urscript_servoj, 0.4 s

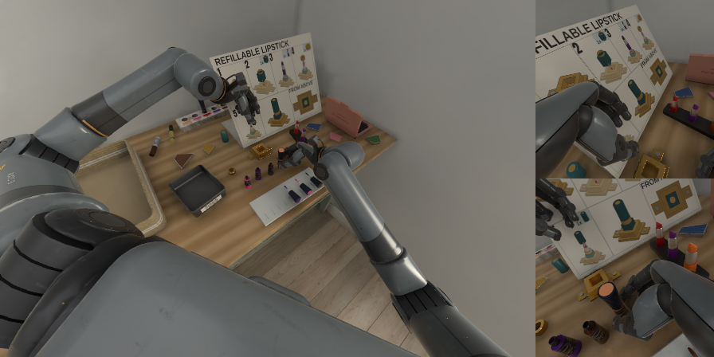R joints 27 15 -39 106 41 -63 62, 519 133 24, -31 71 -63, 95 25 -19, 7, tips 17 28 123, 25 61 125, 6 44 75, -13 41 66. L joints 21 78 -10 107 -108 58 -127, 578 259 136, 14 -41 -90, -96 -28 -2, 33, tips 17 -22 123, 26 -72 124, 6 -71 124, -13 -40 66. Torso joints 545. Base. Head 22 54. Camera 118 27 491, 55 22 -81, 37 -93 0
servoj([0.4725, 0.2587, -0.6845, 1.8550, 0.7140, -1.0938, 1.0860]) # right
rq_move(236) # right
set_thumb([0.017, 0.028, 0.123]) # right
set_index([0.025, 0.061, 0.125]) # right
set_middle([0.006, 0.044, 0.075]) # right
set_ring([-0.013, 0.041, 0.066]) # right
servoj([0.3629, 1.3576, -0.1816, 1.8743, -1.8846, 1.0150, -2.2201]) # left
rq_move(168) # left
set_thumb([0.017, -0.022, 0.123]) # left
set_index([0.026, -0.072, 0.124]) # left
set_middle([0.006, -0.071, 0.124]) # left
set_ring([-0.013, -0.040, 0.066]) # left
set_torso([0.545])
set_base([0.000, 0.000, 0.0000])
set_head([0.3767, 0.9431])

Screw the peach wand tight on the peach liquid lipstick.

servoj([0.4949, 0.2582, -0.6664, 1.8906, 0.7117, -1.1424, 1.1235]) # right
rq_move(255) # right
set_thumb([0.018, 0.042, 0.119]) # right
set_index([0.024, 0.048, 0.120]) # right
set_middle([0.006, 0.044, 0.070]) # right
set_ring([-0.013, 0.041, 0.061]) # right
servoj([0.4896, 1.3330, -0.2438, 1.9771, -2.0054, 1.1395, -1.9865]) # left
set_index([0.026, -0.071, 0.124]) # left
set_ring([-0.013, -0.040, 0.067]) # left
set_head([0.3783, 0.9426])
